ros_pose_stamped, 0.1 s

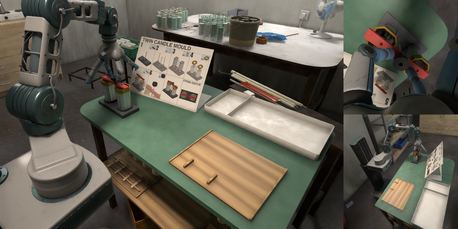R 519 270 162, 0 0 -100, 21 98 0, 42, tips 0 -30 157, 124 0 138, 0 31 158, -124 0 138. Base. Camera -123 -501 602, 68 48 -55, 58 -82 0
pose: {position: {x: 0.5187, y: 0.2697, z: 0.1619}, orientation: {x: -0.106, y: -0.994, z: -0.002, w: 0.002}}
gripper: {position: 0.0421}
thumb: {thumb_x: 0.0000, thumb_y: -0.0305, thumb_z: 0.1572}
index: {index_x: 0.1240, index_y: 0.0000, index_z: 0.1377}
middle: {middle_x: 0.0000, middle_y: 0.0306, middle_z: 0.1576}
ring: {ring_x: -0.1239, ring_y: 0.0000, ring_z: 0.1382}
base: {forward: 0.0000, left: 0.0000, turn_left: 0.000}

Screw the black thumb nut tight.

pose: {position: {x: 0.5190, y: 0.2699, z: 0.1622}, orientation: {x: 0.136, y: -0.991, z: 0.000, w: -0.001}}
gripper: {position: 0.0422}
thumb: {thumb_x: 0.0000, thumb_y: -0.0307, thumb_z: 0.1572}
index: {index_x: 0.1237, index_y: 0.0000, index_z: 0.1380}
middle: {middle_x: 0.0000, middle_y: 0.0311, middle_z: 0.1570}
ring: {ring_x: -0.1234, ring_y: 0.0000, ring_z: 0.1386}
